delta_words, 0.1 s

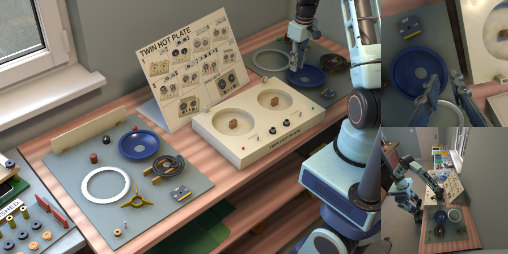R 392 971 1437, 1 100 -1, -78 0 -63, 23. Base. Camera 1085, -1 67 75, 100 1 0

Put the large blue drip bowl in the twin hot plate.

R left 1 down 17 away 3 tipaway 1 B500500500
